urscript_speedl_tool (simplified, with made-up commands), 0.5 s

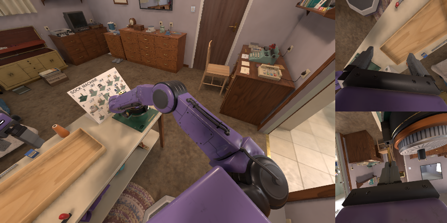R -166 490 568, 41 50 76, -88 0 48, 5. L -471 334 168, 0 100 0, -100 0 -9, 94. Base. Head -32 47. Camera 1483, 0 73 68, 100 0 0

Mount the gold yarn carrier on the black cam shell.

right: speedl(in_tool([0.028, 0.002, 0.015, 0.00, 0.00, 0.00]), a=5)
right: rq_move(255)
left: speedl(in_tool([0.000, 0.000, 0.000, 0.00, 0.00, 0.00]), a=5)
left: rq_move(0)
set_base([0.000, 0.000, 0.000])
set_head([0.00, 0.00])
